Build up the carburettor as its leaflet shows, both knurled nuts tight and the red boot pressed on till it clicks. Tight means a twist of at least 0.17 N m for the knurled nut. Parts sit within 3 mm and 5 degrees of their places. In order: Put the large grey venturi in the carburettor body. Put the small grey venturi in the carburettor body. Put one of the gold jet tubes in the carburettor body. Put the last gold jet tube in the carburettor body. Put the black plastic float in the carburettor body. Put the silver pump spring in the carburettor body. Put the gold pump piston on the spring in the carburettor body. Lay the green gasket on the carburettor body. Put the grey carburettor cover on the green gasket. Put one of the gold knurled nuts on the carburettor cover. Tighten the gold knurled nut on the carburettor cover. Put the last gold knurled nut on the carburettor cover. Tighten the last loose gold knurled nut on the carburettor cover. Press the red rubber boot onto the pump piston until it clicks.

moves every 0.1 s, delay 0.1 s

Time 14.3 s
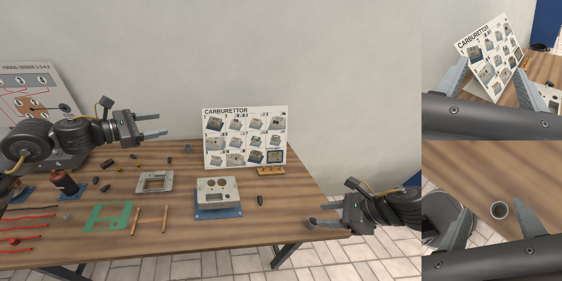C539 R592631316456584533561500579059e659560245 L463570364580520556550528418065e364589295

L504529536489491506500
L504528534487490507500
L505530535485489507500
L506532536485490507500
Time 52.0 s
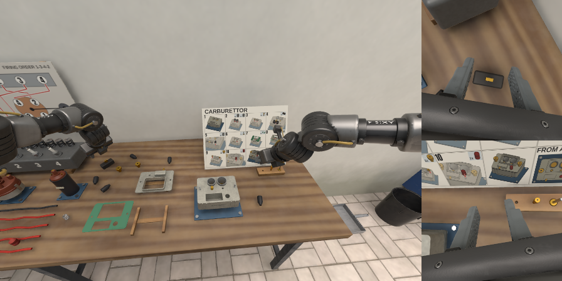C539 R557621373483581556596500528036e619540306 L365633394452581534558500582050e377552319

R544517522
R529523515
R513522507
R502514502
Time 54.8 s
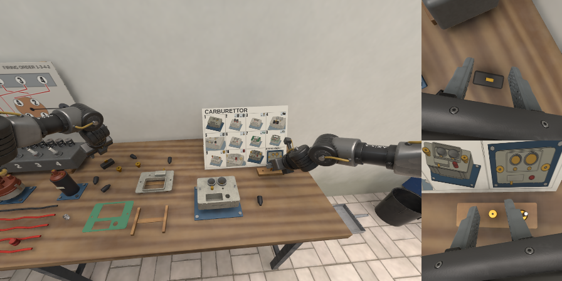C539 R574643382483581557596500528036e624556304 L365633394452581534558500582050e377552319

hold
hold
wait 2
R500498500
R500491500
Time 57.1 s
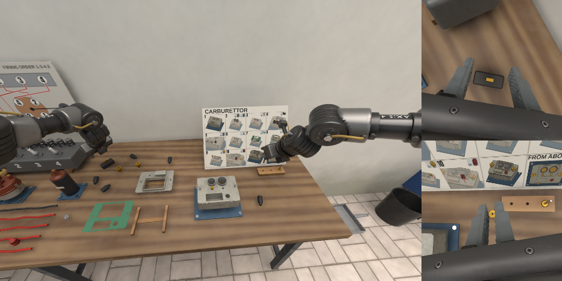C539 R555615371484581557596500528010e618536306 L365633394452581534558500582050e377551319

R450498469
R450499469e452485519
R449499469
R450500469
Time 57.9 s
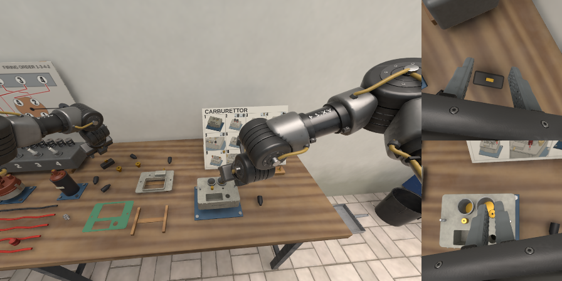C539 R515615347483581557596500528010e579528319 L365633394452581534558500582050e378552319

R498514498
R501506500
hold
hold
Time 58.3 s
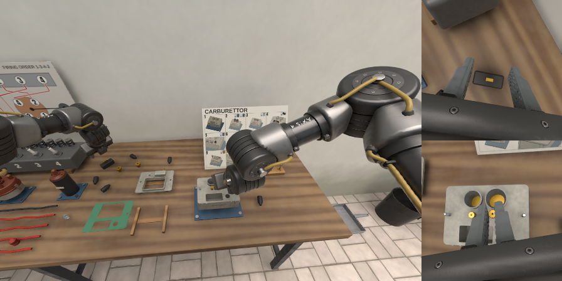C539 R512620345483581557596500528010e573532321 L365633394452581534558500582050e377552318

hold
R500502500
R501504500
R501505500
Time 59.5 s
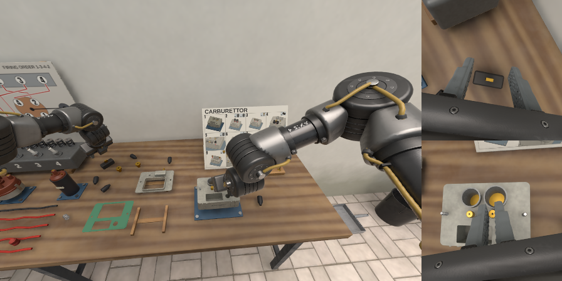C539 R512622345483581557596500528010e573534321 L365633394452581534558500582050e377552319

R500516500e498510502
R500515500e498510502
R500509500
R500503500500500500514
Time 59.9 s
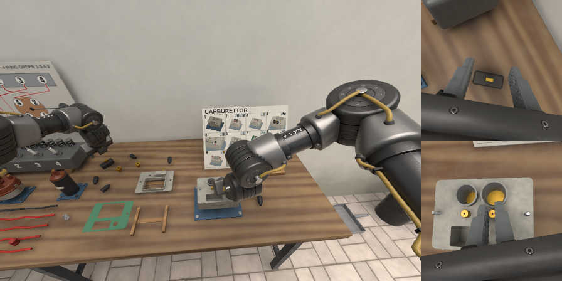C539 R512628345483581557596500528010e573538322 L365633394452581534558500582050e377552318

R500500500500500500507
hold
hold
R501498500
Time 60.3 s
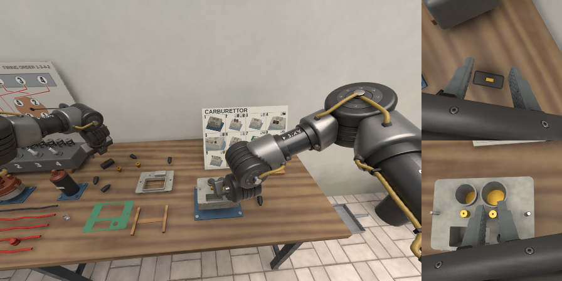C539 R512629345484581557596500528017e573539322 L365633394452581534558500582050e377552319

R502490500
R505482502500500500521
R519480510
R535484518
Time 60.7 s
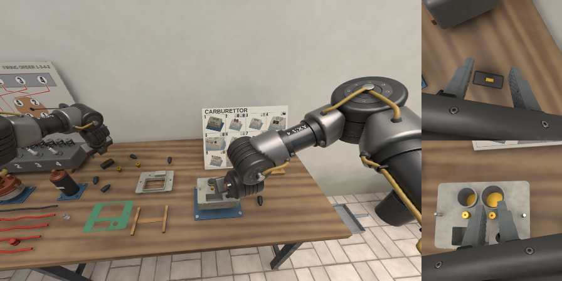C539 R513624345484581557596500528024e574536322 L365633394452581534558500582050e378552319

R548491525500499500500
R553497527
R554500528e561507480
R553500528
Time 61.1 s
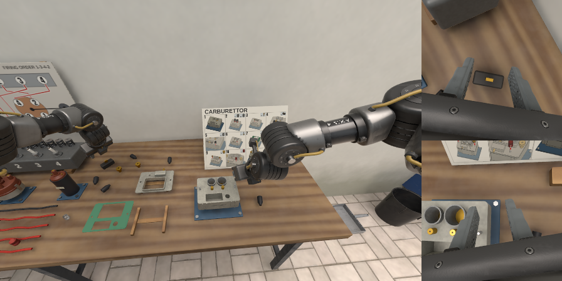C539 R532621355483581556596500529038e595535317 L365633394452581534558500582050e377552318

R552499528500499500500
R552500527
R554500528
R554500528
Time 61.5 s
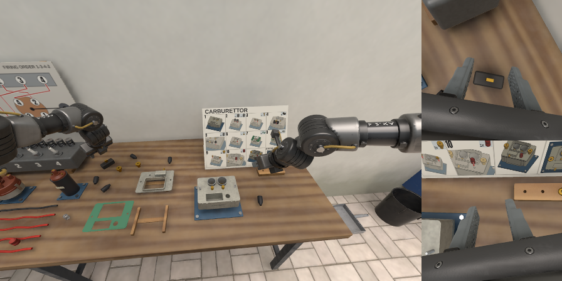C539 R553621367483581556595500530038e616539308 L365633394452581534558500582050e378552319

R552500528e525502481
R551501527500499500500e520503484
R549503527
R546509524
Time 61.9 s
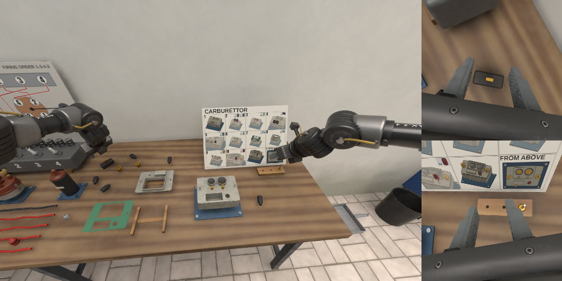C539 R574621378482581556595500531038e627540300 L365633394452581534558500582050e377551319

R532516516500500500500
R516520508
R504514503
hold
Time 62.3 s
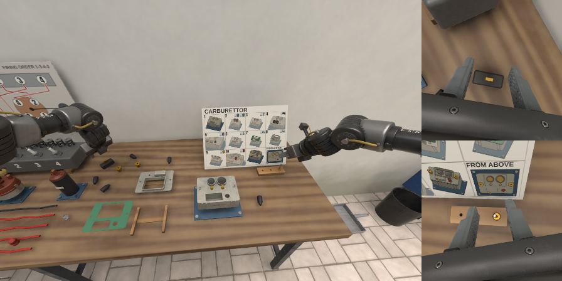C539 R585628384482581555595500531038e630545298 L365632394452581534558500582050e377551318

hold
hold
R500500499
L502504500
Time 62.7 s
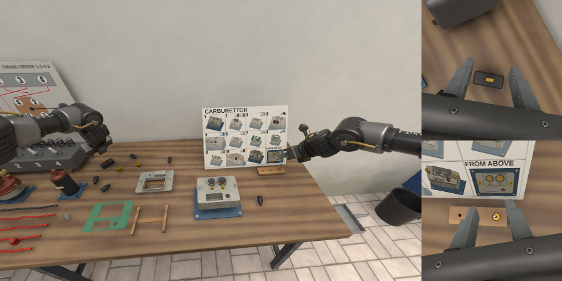C539 R585628384482581555595500531038e630546298 L365632394452581534558500582050e377551319

L504512500
L505519499
L505522499
L504521500
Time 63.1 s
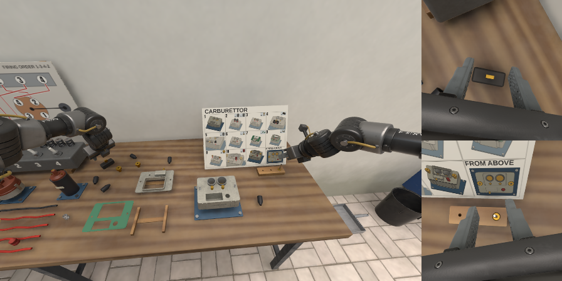C539 R585628384482581556595500531038e630546298 L366638394452581534558500582050e378554319

L502519500
L501514500
hold
L500502500
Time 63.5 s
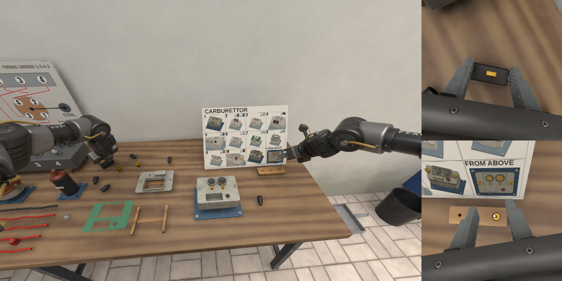C539 R585628384482581555595500531038e630546298 L367645394452581534558500582050e380558320

hold
L500500499500500500460
L500499499500500500460
L500499500500500500460
L500500500500500500464
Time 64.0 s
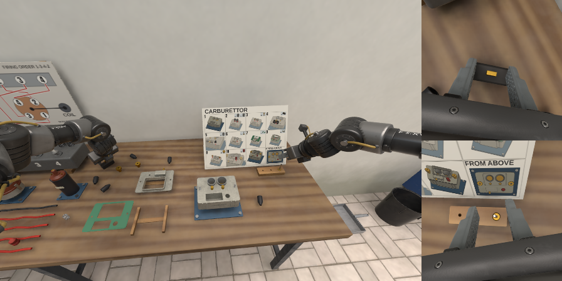C539 R585628384482581555595500531038e630546298 L367645394452581534558500582036e380558320

hold
hold
hold
hold
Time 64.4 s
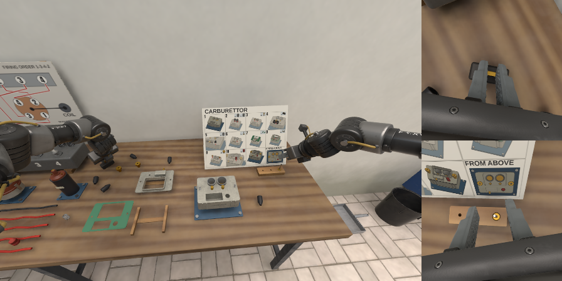C539 R585628384482581556595500531038e630546298 L367645394452581534558500582013e380558320

L500495500
L500486500
L502473499500501500500
L507460497500503500500
L511459496500504500500
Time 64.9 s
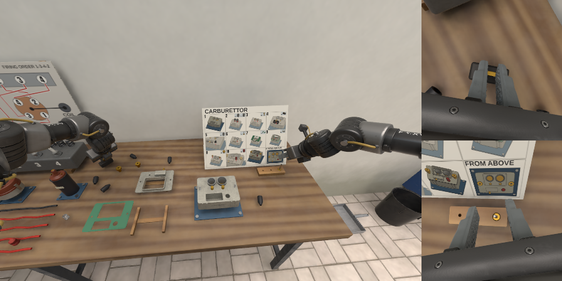C539 R585628383482581555595500531038e630546298 L367640394452581534558500581013e379555319

L512467495500505500500
L509481496499504500500e497486497
hold
hold
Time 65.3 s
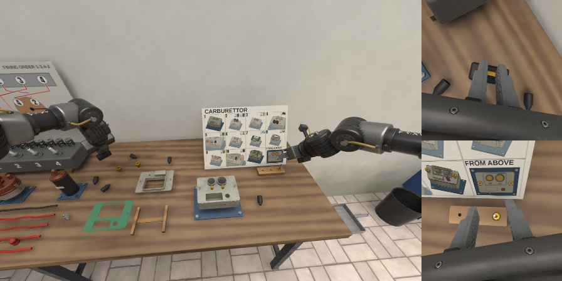C539 R585628384482581556595500531038e630547298 L371627392455581537563500577013e375548317

L500500500
hold
L501498499
L507495497500502500500
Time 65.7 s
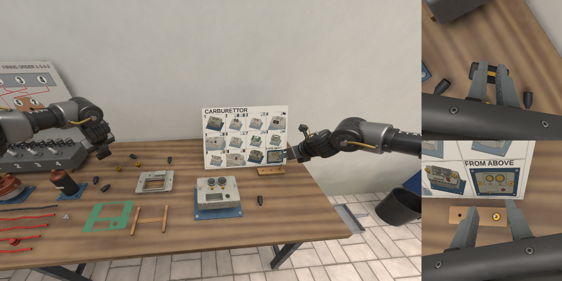C539 R585628384482581555595500531038e630547298 L372626392455581537563500577013e376547317

L515490494500503500500
L527483490500504500500
L537479486500505500500e507478503
L545480483500506500500e514470507
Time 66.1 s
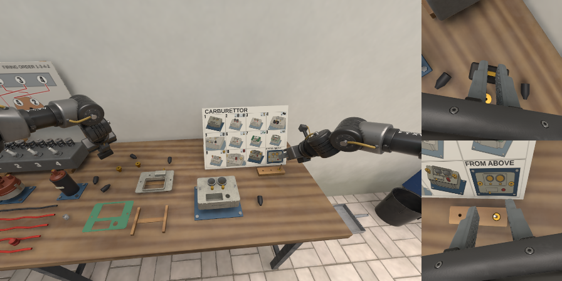C539 R585628384482581555595500531038e631547298 L377623390456581539566500575013e375545316

L549483482500506500500e521466510
L551488482499508500500e521473510
L551491482499511500500e523476510
L551495482499511500500e525479511
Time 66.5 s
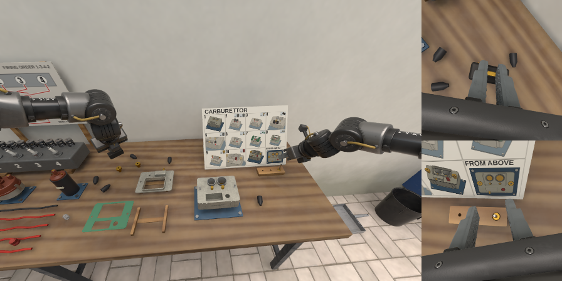C539 R585628384482581555595500531038e630547298 L396616383460581543573499568013e381534319

L552498482500510500500e528484513
L553499483500510500500e534484515
L553500483500509500500e540482515
L553500483499508500500e542485515
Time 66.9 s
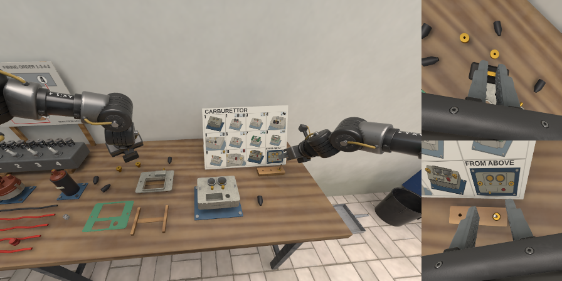C539 R585628384482581555595500531038e631547298 L417614376467581549582500557013e393526324

L553500482499509500500e546485513
L552499482499509500500e549484511
L552500482500509500500e549486509
L552501481500509500500e547492508
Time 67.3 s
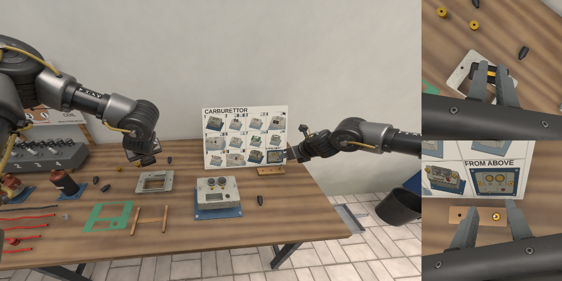C539 R585628384482581555595500531038e630547298 L438614369472581552589500547013e411520329

L551500481500510500500e549489504
L551500480500510500500e554485500
L550500479500509500500e553488498
L550500477499508500500e551494496
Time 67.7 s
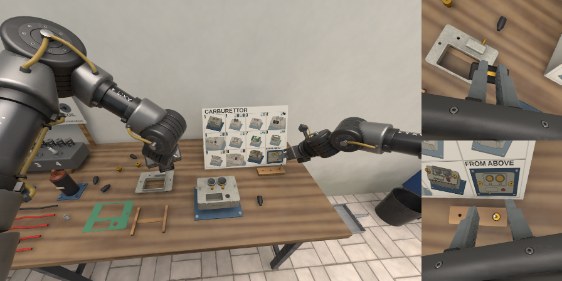C539 R585628384482581555595500531038e630547298 L459614361480581555594500534013e432515331

L551499476499507499500e552496493
L550500475500507499500e557489486
L548500473500508500500e556489483
L547499471500508500500e551494482
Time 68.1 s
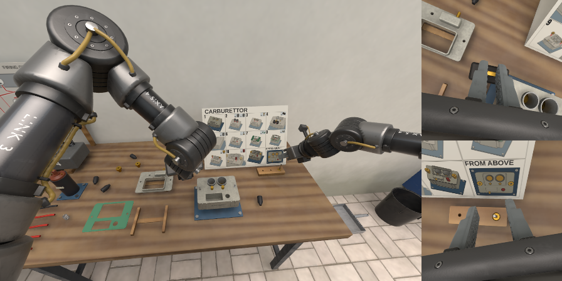C539 R585628384482581555595500531038e630547298 L479614352486581557597500524013e454512328

L546500470500508500500e545499484
L543504473500508500500e541504485
L538508476500508500500e536508487
L525515484500506499500e527513493
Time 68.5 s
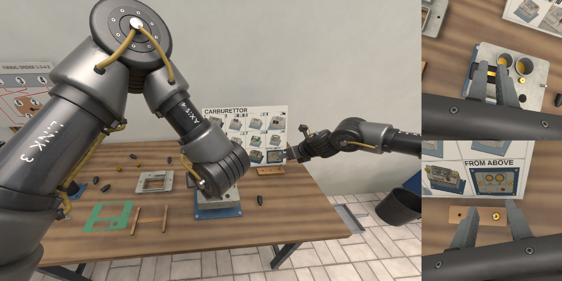C539 R585628384482581556595500531038e630547298 L497615340492581558599500513013e473511321

L511518493
L502513498
hold
L499501500
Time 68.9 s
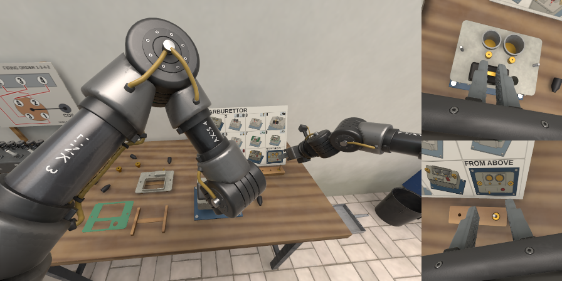C539 R585629384482581556595500531038e630547298 L504621336495581559600500508013e481516320

hold
hold
L500501500
L499503499500501500500
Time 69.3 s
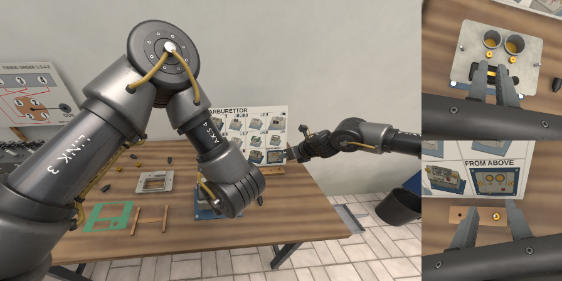C539 R585628384482581556595500531038e630547298 L504621336496581559600500508013e481517320

L499505499
L499506499
L500508500
L500510500
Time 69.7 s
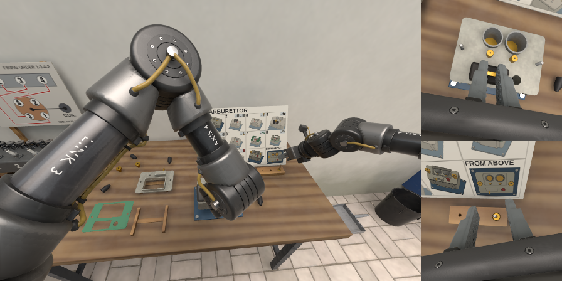C539 R585628384482581555595500531038e630547298 L504623336496581559600500507013e482518320

L500514500
L500517500
L500517500
L500515500
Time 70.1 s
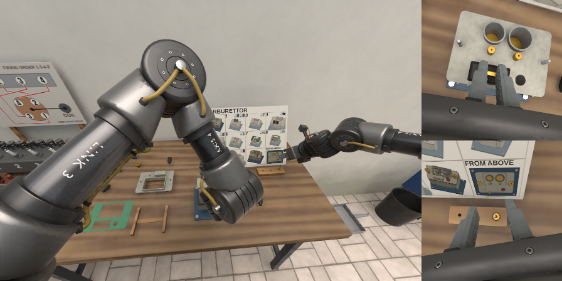C539 R585628384482581555595500531038e630547298 L504628336496581559600500507013e484523321

L500509500
hold
hold
hold
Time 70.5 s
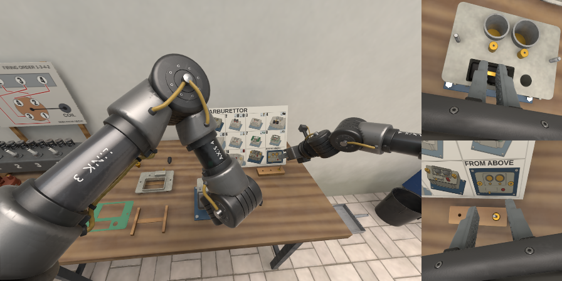C539 R585628384482581555595500531038e630547298 L504632336496581559600500507013e485527322

L500500500500500500514
L500500500500500500509
hold
hold
hold
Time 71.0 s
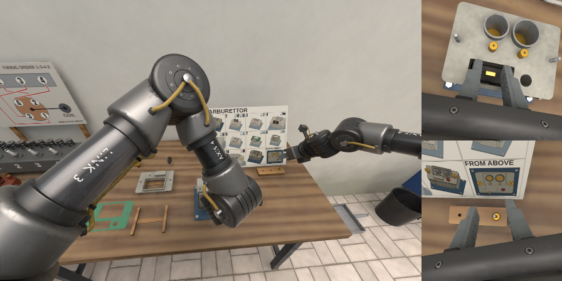C539 R585628384482581555595500531038e630547298 L504632336496581559600500507022e485527322

hold
L499495500
L499486500
L491476503500499500520
L478471509
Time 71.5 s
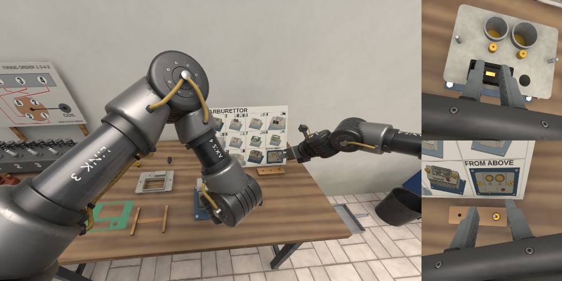C539 R585629384482581555595500531038e630547298 L504630336496581559600500507022e484525322

L463475516499499500500
L452488521e449484515
L446497523
L446500524500499500500
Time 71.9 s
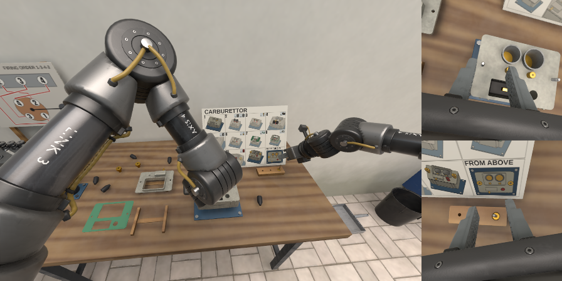C539 R585628384482581556595500531038e630547298 L491621341495581558600500508042e469516326

L447500523
L446500522499499500500e423508512
L445500521499499500500e417513507
L444500519e415515500
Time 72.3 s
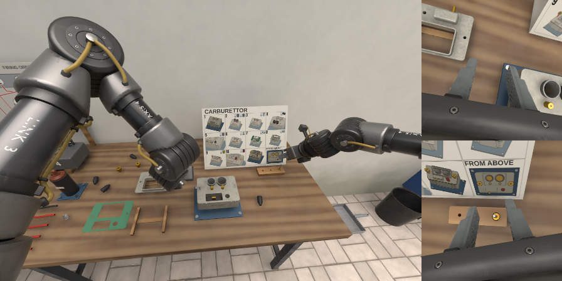C539 R585628384482581556595500531038e630547298 L469621351495582558600500509042e441516332

L443500516500499500500e413520492
L443499512e415522484
L443500507500499500500e415524475
L443500503500499500500e421525468
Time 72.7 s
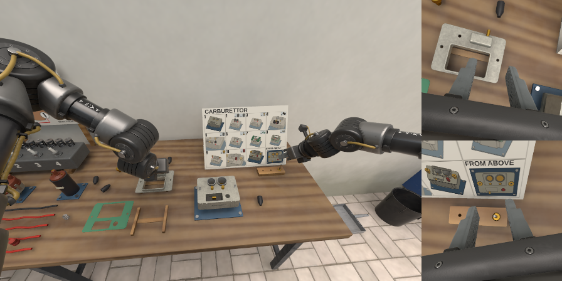C539 R585628383482581555595500531038e630547298 L447621357494582557599500511042e406524329

L441500498499498500500
L442499494e430524453
L443500489e434527446
L444500484500499500500e441526441
